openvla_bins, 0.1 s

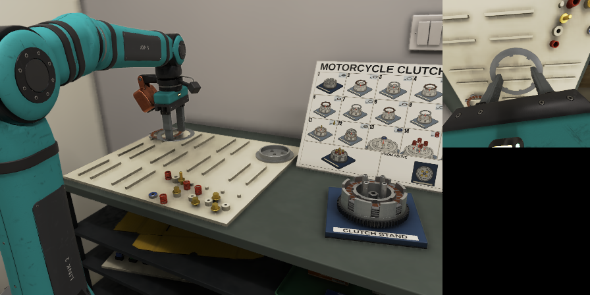R -129 -47 1078, 6 93 37, -38 37 -85, 59. Camera 1312, -6 -93 -37

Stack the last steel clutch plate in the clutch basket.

144 131 117 128 127 128 144
